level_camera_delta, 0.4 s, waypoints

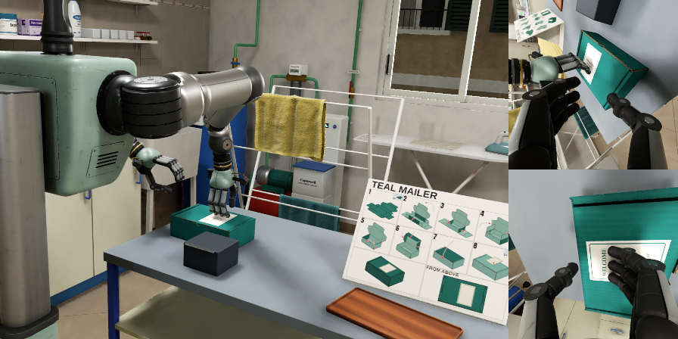R -64 540 1590, 11 98 18, -48 21 -85, 44, tips 0 -32 145, 23 30 146, 0 30 146, -23 30 146. L -243 465 1594, 79 59 -16, -58 81 10, 40, tips 0 30 145, 23 -29 147, 0 -28 146, -23 -28 147. Base. Camera 639, 1 25 97, 100 -5 0

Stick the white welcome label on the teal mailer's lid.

R482493467500500500501t500501500i500500500m500501500r500501501 L500500499500500501499t500500500i500499500m500500500r500500500 B500500500
